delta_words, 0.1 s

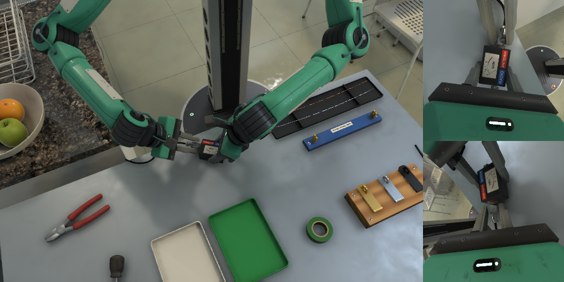R -89 834 508, 68 71 19, -21 44 -87, 24. L -26 840 489, -49 86 12, 23 0 97, 49. Camera 1740, -4 85 53, 100 4 0

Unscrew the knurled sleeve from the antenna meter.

R right 1 near 1 tipaway 11 ccw 1 tipright 3 L right 0 tipaway 0 close 10
